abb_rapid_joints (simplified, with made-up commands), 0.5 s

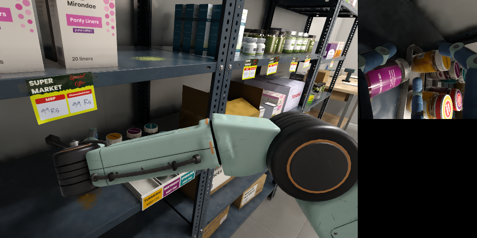R joints -44 22 78 -81 60 162, 636 295 952, 85 -29 -45, -9 -91 41, 71, tips 0 -44 147, 38 22 147, -37 21 147. Torso joints 19. Base. Camera 104 416 1295, 72 -57 -40, -59 -80 8
MoveAbsJ [-44.4,22.4,78.4,-80.9,60.3,162.3], v10, fine, tool0;
g_MoveTo 71.1;
Set_thumb [0.0,-43.7,146.9];
Set_index [38.0,21.8,147.1];
Set_middle [-37.4,21.4,146.9];
Set_torso [19.4];
Set_base [0.0,0.0,0.0];

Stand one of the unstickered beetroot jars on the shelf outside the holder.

MoveAbsJ [-44.8,24.0,75.9,-79.3,63.3,161.7], v20, fine, tool0;
g_MoveTo 71.3;
Set_thumb [0.0,-43.8,146.8];
Set_index [38.1,21.9,147.1];
Set_middle [-37.8,21.4,147.1];
Set_base [0.1,0.0,0.0];
